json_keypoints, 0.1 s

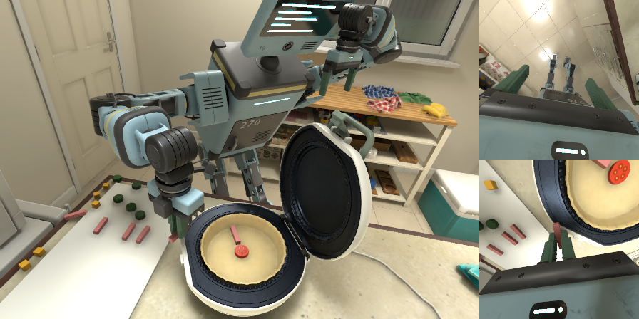R 499 -506 112, 1 1 -100, 91 42 1, 11. L 351 100 312, 0 0 -100, 0 -100 0, 110. Base. Camera 896 -635 571, -69 48 -55, 53 85 7
{"right": {"points": [497.8, -506.2, 231.7, 484.9, -512.0, 111.5, 512.6, -499.2, 111.8]}, "left": {"points": [351.1, 100.1, 431.7, 351.3, 35.1, 311.7, 351.4, 165.1, 311.7]}, "base": [0.0, 0.0, 0.000]}

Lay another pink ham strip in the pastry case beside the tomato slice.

{"right": {"points": [540.4, -476.4, 231.7, 528.0, -480.6, 111.5, 554.9, -471.2, 111.8]}, "left": {"points": [351.5, 100.3, 430.9, 351.6, 35.3, 310.9, 351.7, 165.3, 310.9]}, "base": [0.0, -0.1, 0.000]}
